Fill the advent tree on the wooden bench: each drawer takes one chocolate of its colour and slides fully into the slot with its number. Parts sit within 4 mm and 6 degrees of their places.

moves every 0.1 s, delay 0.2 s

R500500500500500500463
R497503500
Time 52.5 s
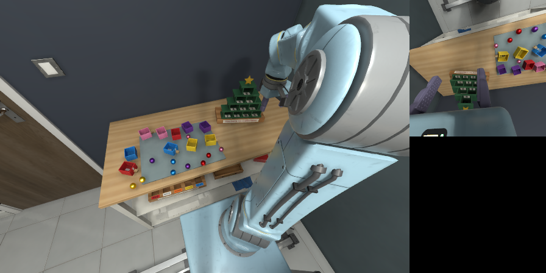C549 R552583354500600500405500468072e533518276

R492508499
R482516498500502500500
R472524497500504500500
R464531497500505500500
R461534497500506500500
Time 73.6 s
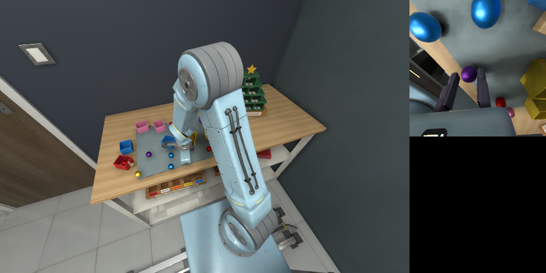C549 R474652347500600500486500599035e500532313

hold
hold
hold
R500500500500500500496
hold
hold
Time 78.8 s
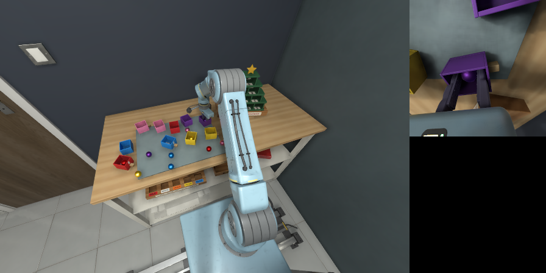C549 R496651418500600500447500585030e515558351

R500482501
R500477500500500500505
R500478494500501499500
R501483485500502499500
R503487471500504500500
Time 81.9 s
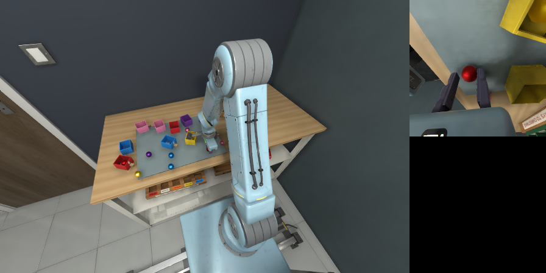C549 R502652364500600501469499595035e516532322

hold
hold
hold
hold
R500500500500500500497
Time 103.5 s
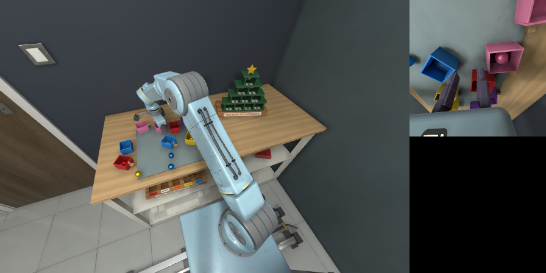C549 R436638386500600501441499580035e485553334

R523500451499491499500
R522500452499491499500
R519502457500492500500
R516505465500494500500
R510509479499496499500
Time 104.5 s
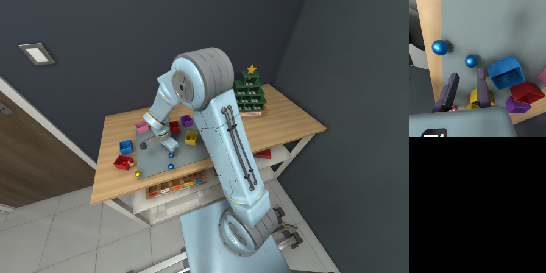C549 R452642352500600500425500566035e497534315

hold
R500505500500500501500
R500511500500501501500
R500517501
R500519500
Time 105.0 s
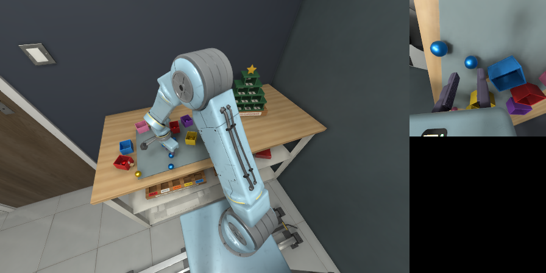C549 R452644352499600500425500566035e496535316

R500518500
R500513500
R500507500
hold
R500500500
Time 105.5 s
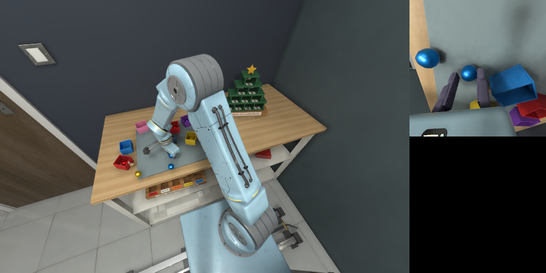C549 R452652352500600499425500567035e492539319

R500500500500500500490
hold
hold
R500500500500500500496
hold
hold
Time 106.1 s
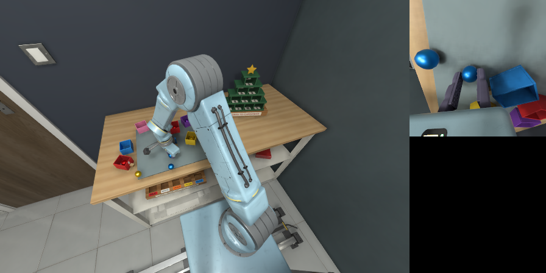C549 R452652352500600500426500567028e492539320

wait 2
R500496500
R500490500e507495498
R500481500
R500476502500499500500
R498475506500495500500
R496478514500491500500
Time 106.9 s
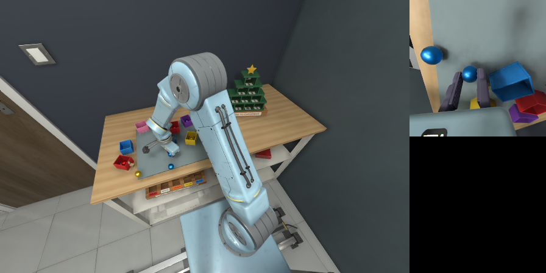C549 R452648352499600500425500567027e495537318

R491483528500485500500
R487487538500481500500
R488494538500482500500
R491500529501486500500
R494506516501491500500
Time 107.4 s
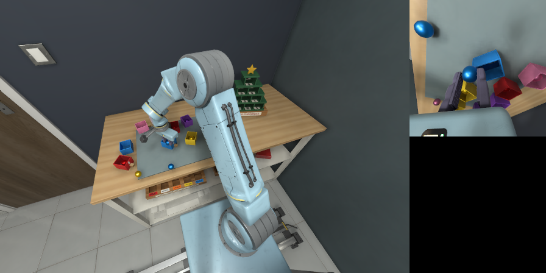C549 R448637363500600499413500549027e497537321

R498510505500496500500
R500508501
hold
hold
hold
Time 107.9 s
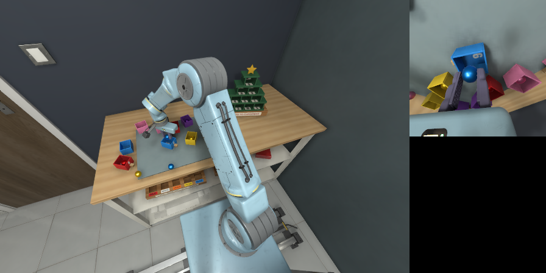C549 R445640372500600500407500536027e496542328

hold
R500504499
R500509499
R500515499
R500518499
R500517500
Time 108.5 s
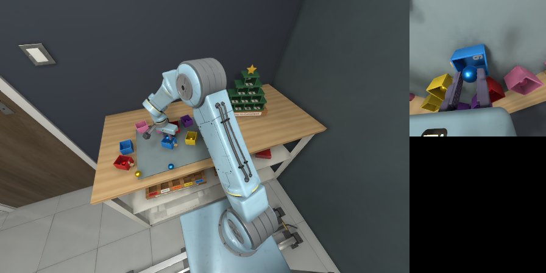C549 R445642371500600500407500536027e495543328

R500515500
R500511500
R500507500
hold
R500501500500500500510
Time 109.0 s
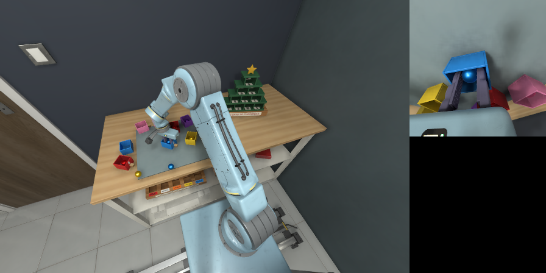C549 R445650371500600500407500536027e493546331

R500500500500500500503
hold
hold
hold
hold
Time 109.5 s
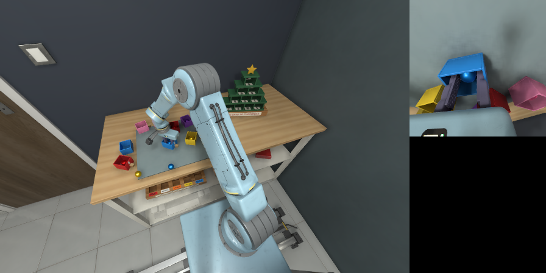C549 R445651371500600500407500536030e492547331

hold
R500496500
R499490500
R499480500
R500474498500500500505
R503476491500503500500
R505483481500506500500e510485484
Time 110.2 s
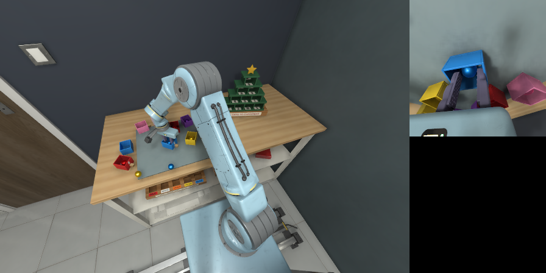C549 R445648371500600500407500536030e493545330

R508490467500509500500
R511494455501513500500
R512497449500515500500
R513499449500514500500
R512501454500513500500
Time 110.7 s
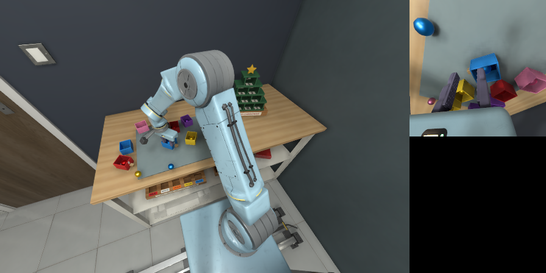C549 R449638358499600501412499548035e498535318

R509504463500510500500
R505509479499506500500
R502512491499503500500
R500509499
hold
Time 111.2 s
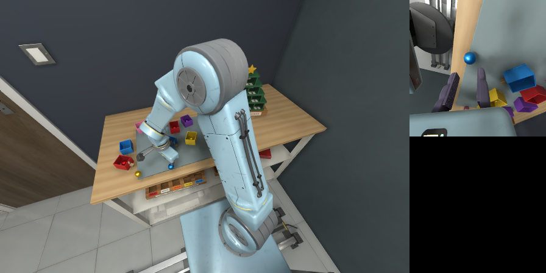C549 R454640337499600501424499565035e500529306

hold
R500500500
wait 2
R500506500
R501511500500500499500
R501517500
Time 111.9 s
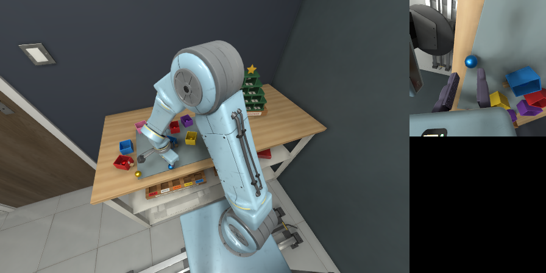C549 R454642336499600500425499566035e499530306

R500519500
R500518500
R500512500
R500507500
hold
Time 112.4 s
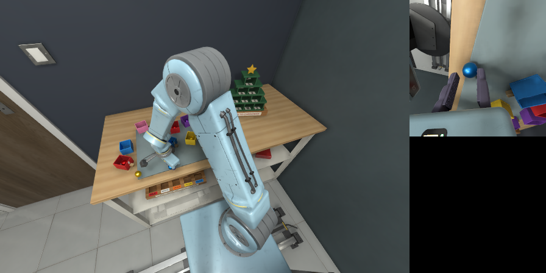C549 R454650336500600500425500566035e494533310

hold
R500500500500500500489
hold
hold
hold
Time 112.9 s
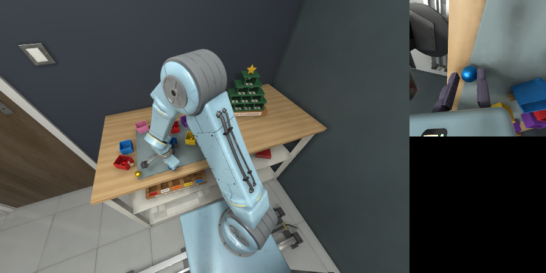C549 R454652336500600500425500566033e493534311

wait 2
R500496500
R500490500
R500482500
R499476501500501500500
R493477504
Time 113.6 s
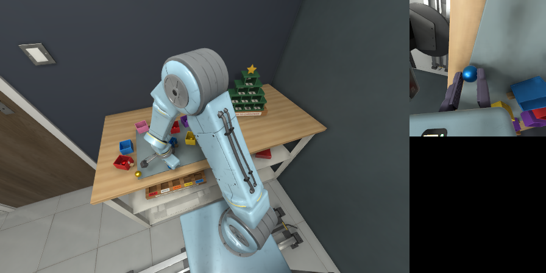C549 R454651336500600500425500566027e494533310

R483482508500503500500
R470489514500506500500e490507509
R459493519500509500500e480514514
R454497523500510500500
R452497523500510501500
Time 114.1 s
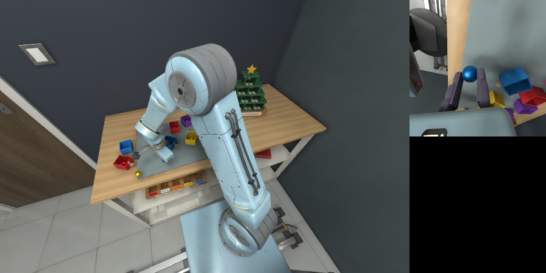C549 R449640339500600500427500569027e495532308

R452497524500510501500
R453498524500510500500
R452499523500510500500
R453499522500510501500
R453500523501511501500
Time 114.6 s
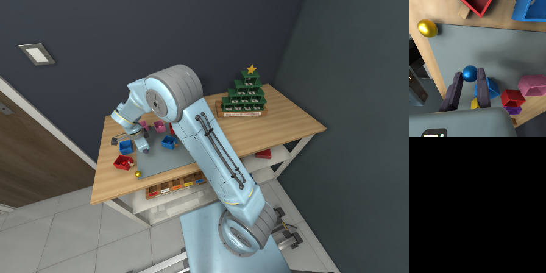C549 R421638352500600500443500582027e480544316

R452501523501510501500
R458503520500508500500
R466504517500506500500
R480508510501504501500
R492511504
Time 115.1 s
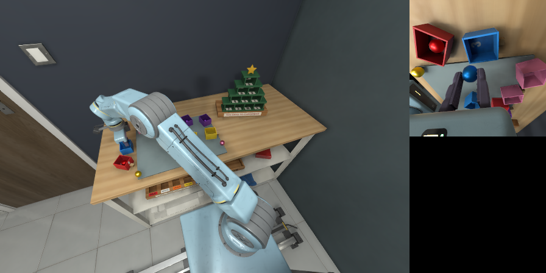C549 R397638363500600499459501591027e462564322

R498507501
hold
R500500500
hold
hold
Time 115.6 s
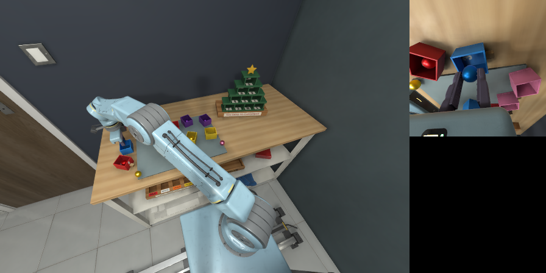C549 R391642366499600500462500592027e458572323

R500504500
R499509500499500500500
R499515500
R500518500
R500517499
R500515500
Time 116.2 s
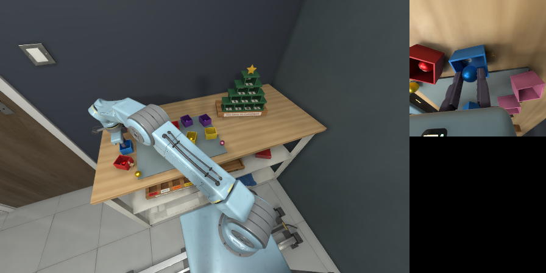C549 R391645366499600499462500592027e457574324

R500511500
R500507500
R500503500
R500501500500500500503
hold
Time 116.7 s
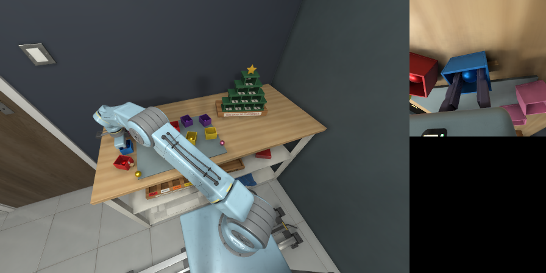C549 R391652366499600499462500592027e456576325

hold
hold
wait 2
R500495500
R500490501
R500481501
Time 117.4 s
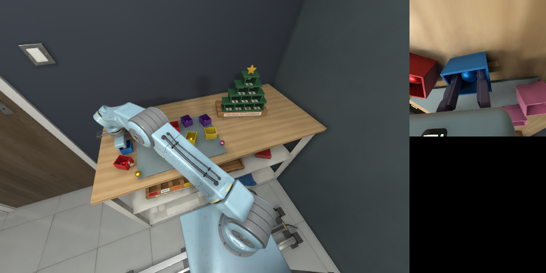C549 R391653366499600499462500592030e456576325

R501475499500499499505
R505476492500496499500
R510482483500493500500
R518488472500488500500e519464488
R524492462500483500500e524459485
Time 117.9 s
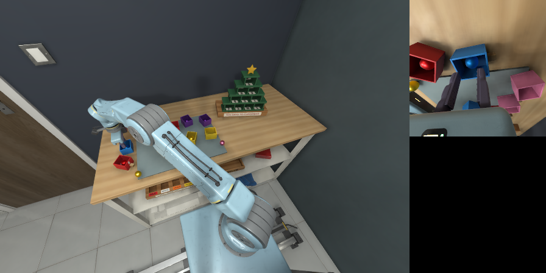C549 R392643365500600499459501591035e458571323

R528494457500480500500e525459482
R529495454500480500500e524462480
R529496453500480499500e524466480
R529497454500480499500
R526500460500482499500
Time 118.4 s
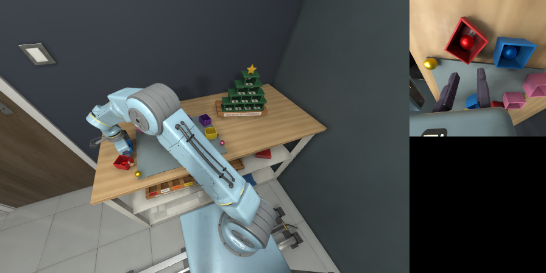C549 R404639345499600500434500575035e470551314

R522503466500485500500
R512508480499492500500
R506512491499496499500
R501510498
hold
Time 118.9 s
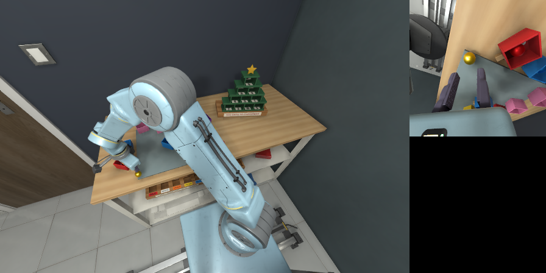C549 R416640326499600500415499553035e478540306

hold
R500500501
hold
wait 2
R500505500
R500511500500501501500
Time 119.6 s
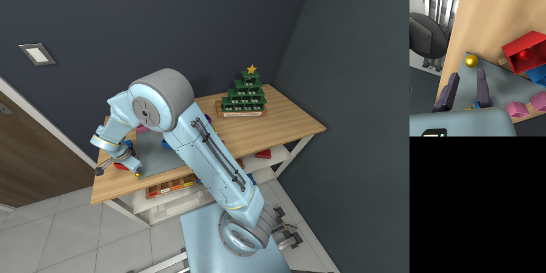C549 R417642326500600500415501552035e478541307

R500517501
R500519501
R500518500
R500513499
R500507500
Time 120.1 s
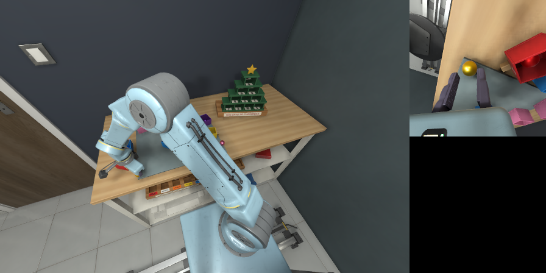C549 R417650326500600500415500553035e475543308

R500503500
hold
R500500500500500500490
hold
hold
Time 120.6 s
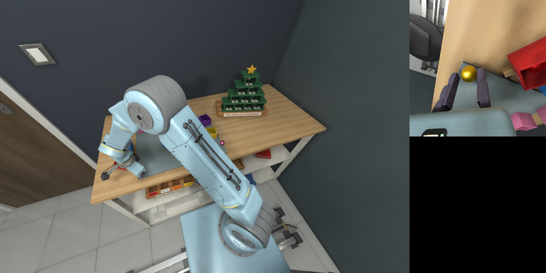C549 R417652326500600500415500553035e473545309

hold
hold
R500500500500500500496
hold
hold
R500496500
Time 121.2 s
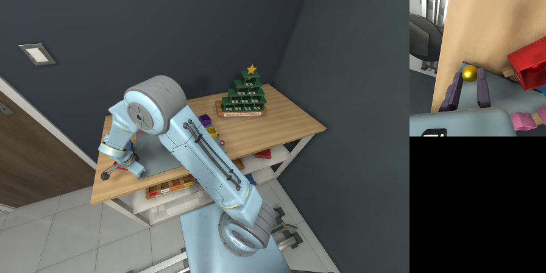C549 R417652326500600500415500553027e473545309

R500490500
R500482500
R502476501
R509477506500499500500
R518482512500497500500
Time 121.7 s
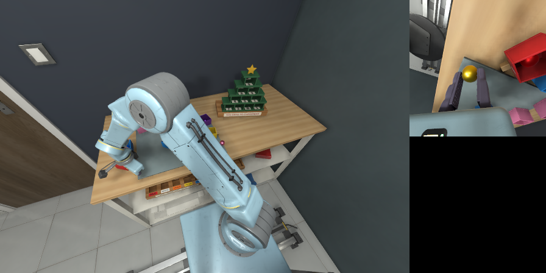C549 R417648326500600500415500553027e475543308

R528489520500495500500
R537493526500492500500
R542495529500490500500
R543496530500490500500
R542497530500490499500e529494514
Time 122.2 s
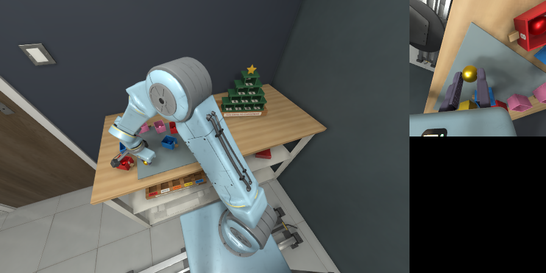C549 R428640334499600500411499546027e486537309

R543497531500489499500e529495513
R543497530500489500500
R543497530500489500500
R543498530500490499500
R542498530500490500500
